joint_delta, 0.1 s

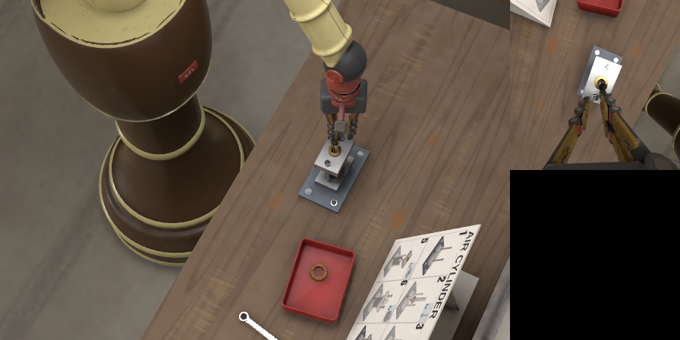R joints -9 25 39 87 -1 30 -116, 583 91 138, 0 -1 -100, -80 -59 0, 21. Torso joints 409. Camera 1104 -602 1767, -34 28 -90, 75 66 -8

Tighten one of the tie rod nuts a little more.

R500499500501499500500485
